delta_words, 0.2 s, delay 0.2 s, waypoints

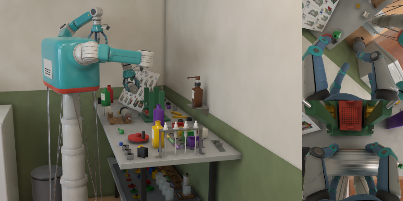R -121 441 2471, 22 97 4, -50 15 -85, 74, tips 0 -46 123, 44 0 123, 0 42 123, -40 0 123. L -376 170 2749, 0 100 0, 36 0 -93, 26, tips 0 20 123, 65 0 123, 0 -20 123, -66 0 123. Base. Camera 646, 0 21 98, 100 0 0

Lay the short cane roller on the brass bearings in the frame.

R right 49 up 43 away 16 tipaway 1 cw 1 tipright 5 close 14t500522496i461504486m499464486r535504486 L left 1 near 1 tipaway 0 open 1i499500500m500500501r500500500 B500500500
